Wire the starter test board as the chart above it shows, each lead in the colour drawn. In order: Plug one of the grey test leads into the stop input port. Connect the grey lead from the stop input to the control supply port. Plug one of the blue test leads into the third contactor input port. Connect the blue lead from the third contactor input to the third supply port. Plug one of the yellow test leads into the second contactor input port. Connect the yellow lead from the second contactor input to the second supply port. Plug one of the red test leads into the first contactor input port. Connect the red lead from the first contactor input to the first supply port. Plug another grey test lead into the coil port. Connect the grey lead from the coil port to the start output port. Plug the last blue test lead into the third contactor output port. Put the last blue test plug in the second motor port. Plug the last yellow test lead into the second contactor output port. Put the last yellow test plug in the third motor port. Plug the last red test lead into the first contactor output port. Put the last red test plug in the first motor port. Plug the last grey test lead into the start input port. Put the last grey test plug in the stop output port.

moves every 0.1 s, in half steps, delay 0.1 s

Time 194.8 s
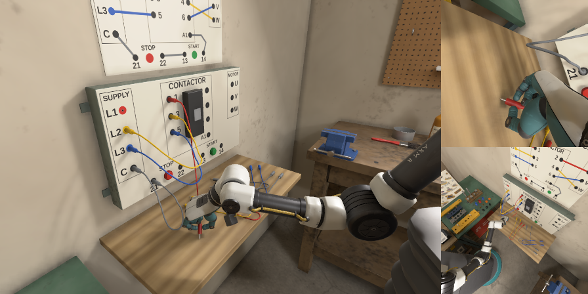C525 R481638392499597526400500496003t518533606i518559608m506543575r490540566l479539560e581595357

Rt500503500i501495500
Rt500501499i500497498m500500499
Rt501506496i502493495m500500497r500501498l500500498
Rt501511493i502489492r500500497
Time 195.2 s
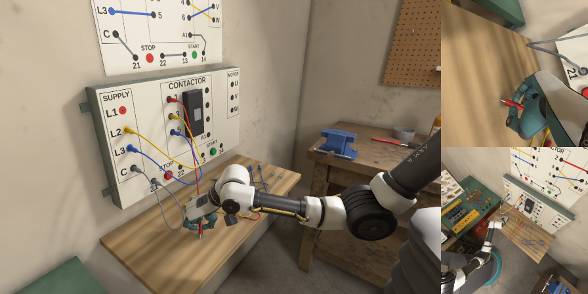C525 R481638392499597526400500496001t517533607i518556608m506543574r490540566l479539560e581595357

Rt501513493i502488492m500500497r500500497l501500497
Rt501512494i502488493m500500497r500500497
Rt501508496i501492496m500500497r500500497l501501497
Rm500500497r500500497
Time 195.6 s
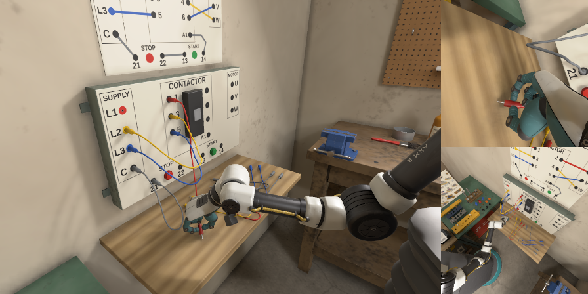C525 R481638392499597526400500496001t517534607i525556608m506543570r490540562l479539556e581595357

Rm500500497r500500497l500500498
Rm500500497r500501497l500500498
hold
Rt501508496i501491495m500500497r500501498l500501498
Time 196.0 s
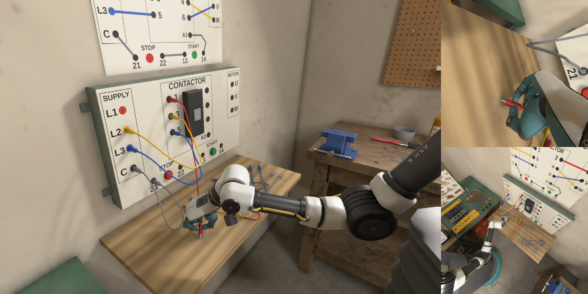C525 R481638392499597526400500496001t517534607i519557609m506543566r490541558l479540553e581595357

hold
hold
Rm500501499r499501499l500501499
Rt501507497i501492496
Rt501503498i501496498r500501500
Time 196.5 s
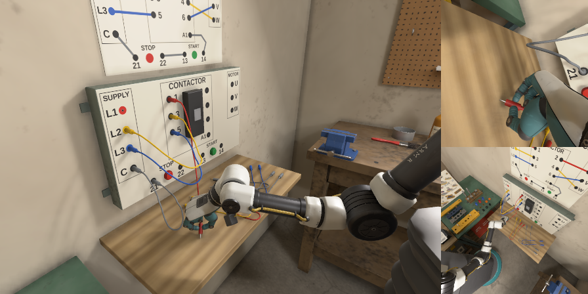C525 R481638392499597526400500496001t517534607i518556609m506544563r490541557l478541552e581595357

Rt500499500i500501500m500499501r501499501l500499501
Rt500497500i500503500
Rt500495502i499505500
Rt500494501i499508499m500500503r500499502l501499502
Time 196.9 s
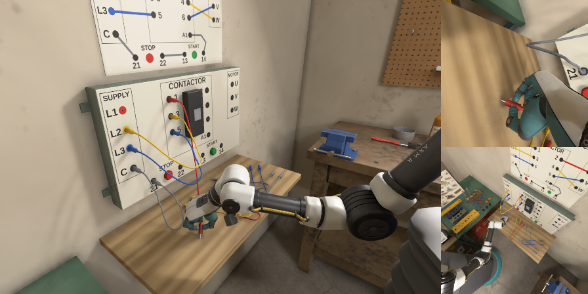C525 R481638392499597526400500496003t517533607i518558609m506543564r491541557l478541552e581595357

Rt500498499i499506499m500500506r499500504l501498503
Ri500503499m500500506r499500503l501499505
Rm500500506r499501504
R503498501m500500504r500500504l500500503
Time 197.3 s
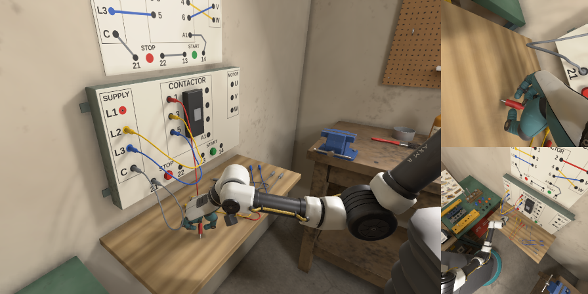C525 R481638392499597526400500496011t517528606i517565608m506543569r490540561l479539555e581595357

R502500503m500500503r500501503
R504502507r500500502l500500502
R504500507r500500502
R503500505
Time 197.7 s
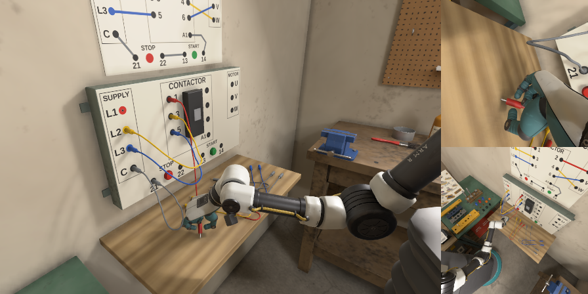C525 R481639393499597526400500496010t517529606i518565608m506543574r490541564l479539559e581595357

hold
R502496499
Rt500502500i500498500
Rt500505500i500495500
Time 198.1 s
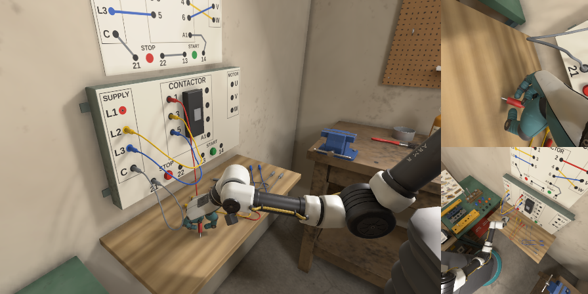C525 R482640394499597526400500496010t517529606i518565608m506543574r490541566l479539560e581595358

hold
Ri500495500
Rt500502500i500495500
Ri500495500
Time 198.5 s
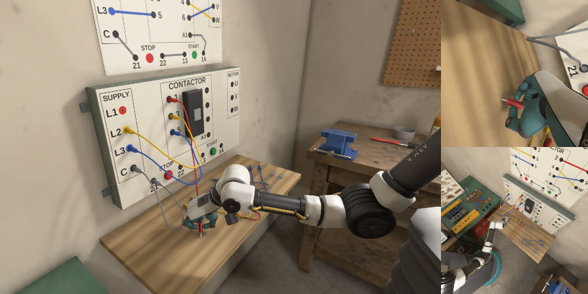C525 R482639394499597526400500496003t517533606i518560608m506543574r490541566l479539560e581595358

Rt500498500i500499499
Rt501504497i501494496m500501499r500500498l500500499
Rt502511494i503489493m500500497r500500497l501500497
Rt502515492i503486492m500500497
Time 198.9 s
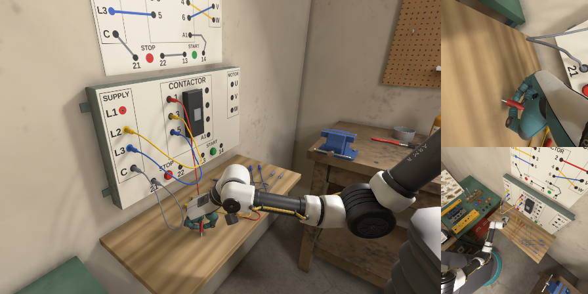C525 R482639394499597526400500496002t517533606i518557607m506543573r490541565l478539559e581595358

Ri502486492m500500497r500500497l501501497
Rt501512494i500488493m500500497r500500497
Rt501508497i502492496m500500497l500500498
Rt500506497i501493496m500500497r500500497l500500498
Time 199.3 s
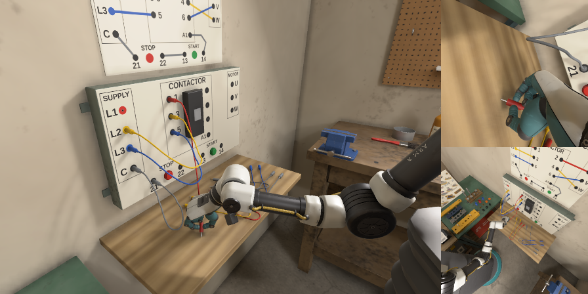C525 R482639394499597526400500496000t518535606i518557608m506543570r490541562l479540556e581595358

Rm500500497l500500498
Rm500500497r500501497l500501498
Rm500500497l500501498
hold
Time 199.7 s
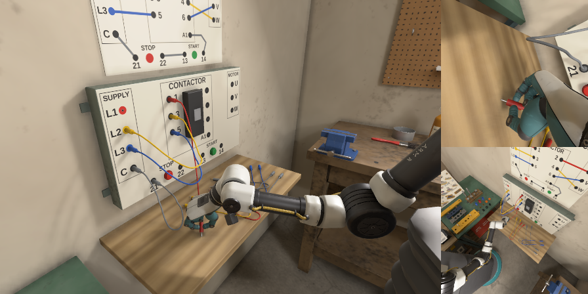C525 R482639394499597526400500496001t517534606i518557608m506543565r490541558l479540553e581595358

Rm500501498r500501498l500501499
hold
Rt500504498i501495498m500501500r500501499
Rt500501500i500499500m500499501r500500501
Rt500498500i500502500r500499501l500499501
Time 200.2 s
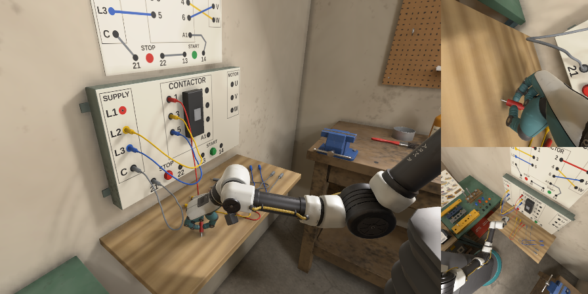C525 R482639394499597526400500496001t517534606i518557608m506544563r490542556l478542551e581595358

Rt500496500i499504499
Rt500494500i499508499m500500501r500499501
Rt500494500i499507500m500500505r500498503l501498503
Rt500498500m500500506r500499506
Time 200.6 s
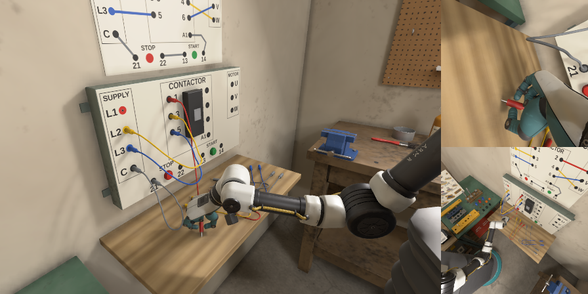C525 R482639394499597526400500496009t517529606i518563608m506543564r490541558l478540552e581595358

Rm500500506l501499505
R501492497m500500505
R501480497m500500504r500500502l500500503
R504468495r500500502
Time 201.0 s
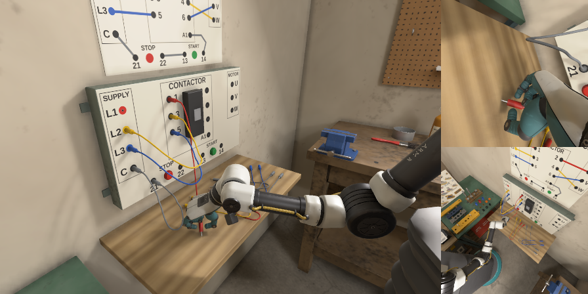C525 R482639394499597526400500496011t517528606i517566608m506543572r490540563l479539558e581595358

R513464486l500500502
R522464474r500500502
R529466465
R529472465
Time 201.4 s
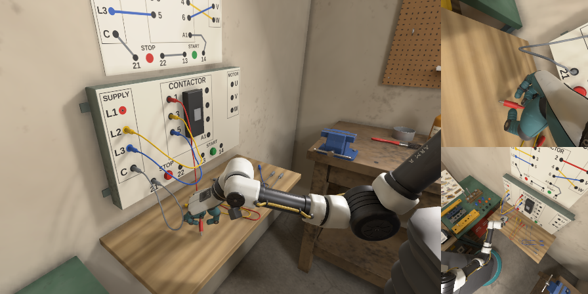C525 R484632391499597526400500496011t517528606i517566608m506543574r490540566l479539560e583596357

R519482478
hold
hold
R499498498m500500501
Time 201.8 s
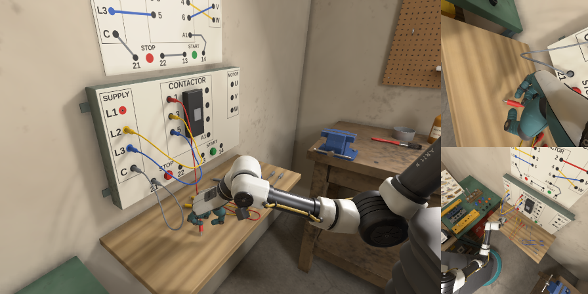C525 R487630387499597526400500496011t517528606i517566608m506543574r490540566l479539560e586597355

hold
hold
hold
R502496495
hold
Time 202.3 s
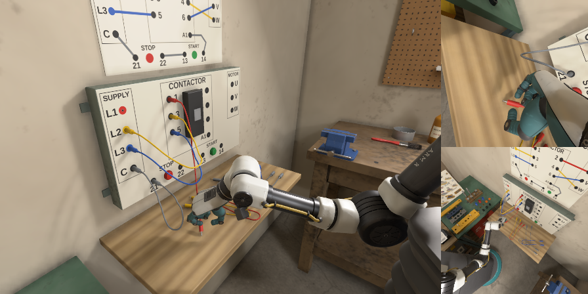C525 R487630387499597526400500496011t517528606i517566608m506543574r490540566l479539560e586597354

hold
hold
R523508476504498500500
R548518455507496501500
R564514447502496499500
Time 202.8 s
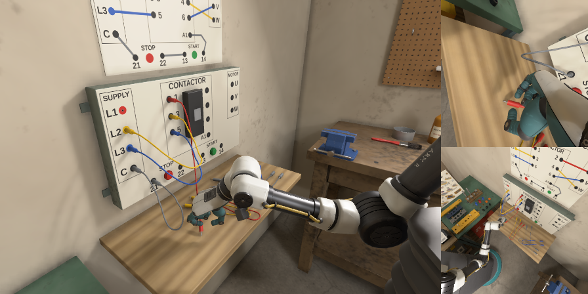C525 R488630386499596527400500495011t517528606i517566608m506543574r490540566l479539560e587598353

R560498459496498498500
R533486472496502498500
R505480481497506499500
R491482489
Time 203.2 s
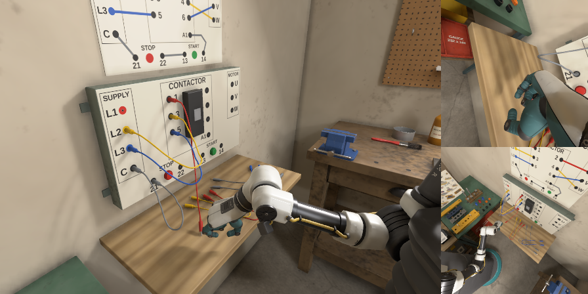C525 R499632377499596526400501494011t517528606i517566608m506543574r490540566l479539560e597601346

R493490495500502500500
hold
hold
hold
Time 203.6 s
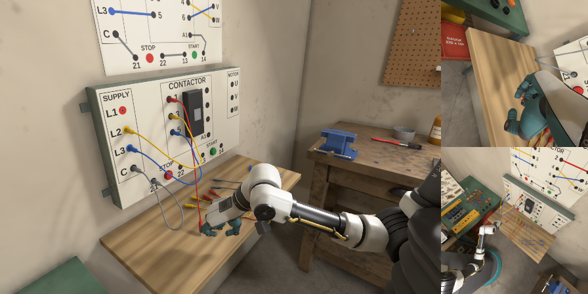C525 R498630376500597526400501496011t517528606i517566608m506543574r490540566l479539560e595601344

hold
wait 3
B500499504
B500494517
B501487535
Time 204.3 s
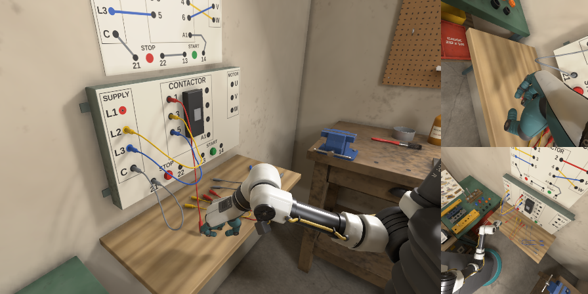C525 R497630376500596526400501495011t517528606i517566608m506543574r490540566l479539560e595601344

B502482552
R500500504 B503479562
B503477565
B503478560
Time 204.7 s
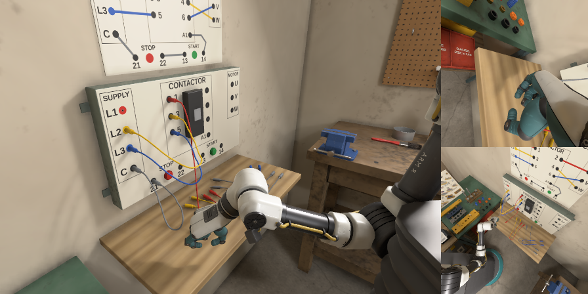C525 R486630366496597526402501480011t517528606i517566608m506543574r490540566l479539560e589601349

B502482550
B501489534
B501495516
hold
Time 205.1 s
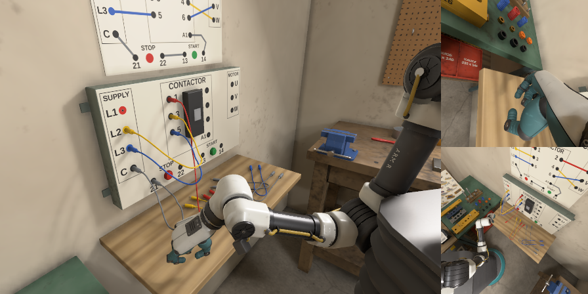C525 R478630356493597525405501468011t517528606i517566608m506543574r490540566l479539560e581601352

hold
hold
hold
R524482523493498488500
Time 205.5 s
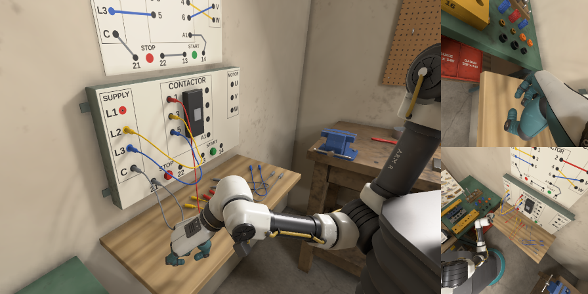C525 R478629355492596525405501468011t517528606i517566608m506543574r490540566l479539560e580601352

R550470543486496476500
R567476566484490472500
R574500573485482474500
R579516575488474475500
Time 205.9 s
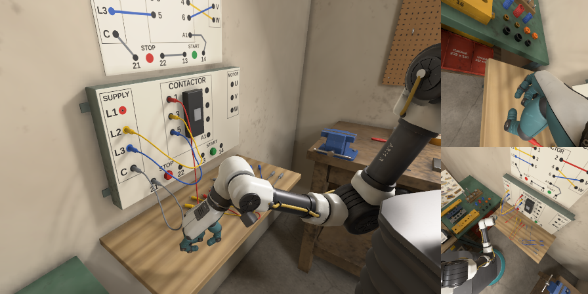C525 R488627365505598517408511463011t517528606i517566608m506543574r490540566l479539560e581600367

R580522572488472475500
R579524566486472476500
R579522563482474476500
R576516565478478478500
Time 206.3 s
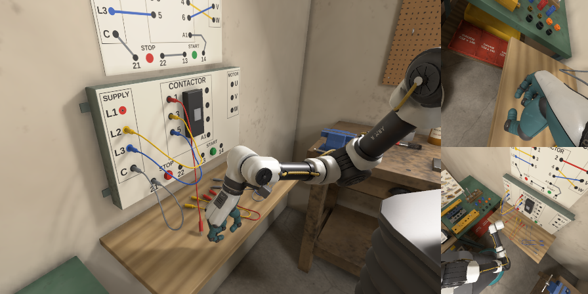C525 R504632379519598512419522445011t517528606i517566608m506543574r490540566l479539560e590589400

R568508572476484477500
R536494583473492485500
R498480593474502494500
R456470589481510506500
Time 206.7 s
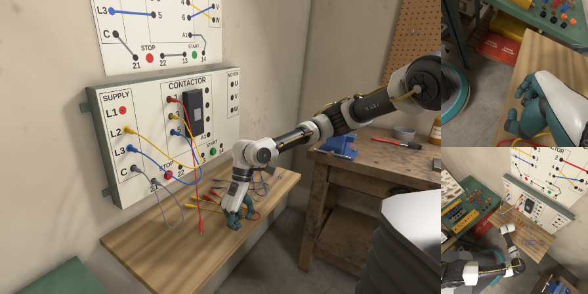C525 R515633394530595498428521434011t517528606i517566608m506543574r490540566l479539560e592561426

R430470574486510515500
R410478544488504519500
R404486513487498517500
R407492470487492510500
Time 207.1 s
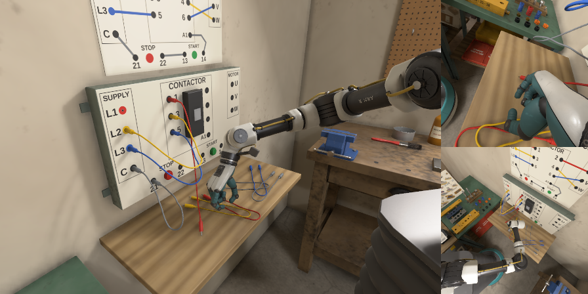C525 R500628407520597486424507436011t517528606i517566608m506543574r490540566l479539560e585554429

R420494444490486506500
R449496451
R480496477498496501500
hold
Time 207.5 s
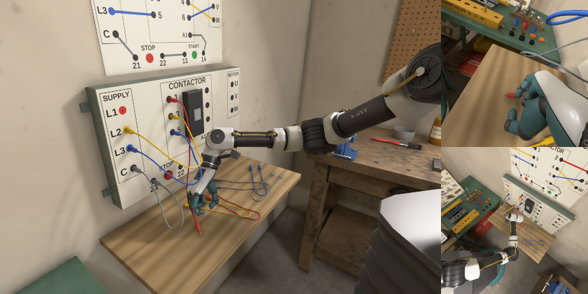C525 R486628399518597481428500430011t517528606i517566608m506543574r490540566l479539560e572571414

hold
hold
hold
hold
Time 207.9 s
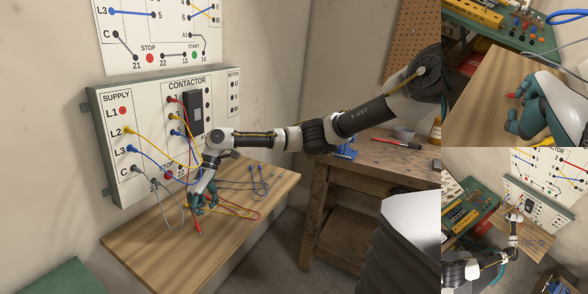C525 R487628399518597481428500431011t517528606i517566608m506543574r490540566l479539560e572572414

R500496496
hold
hold
hold
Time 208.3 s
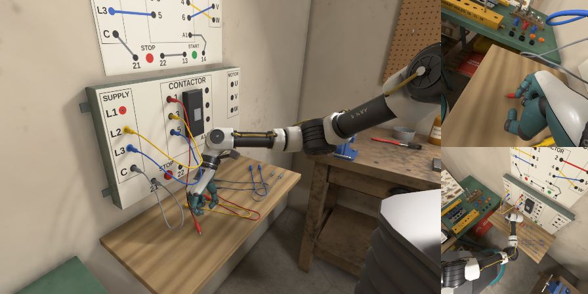C525 R487628399518597481428500431011t517528606i517566608m506543574r490540566l479539560e572572414

R539510512513502502500
R577524523524502505500
R603528499527496508500
R598520458519490510500
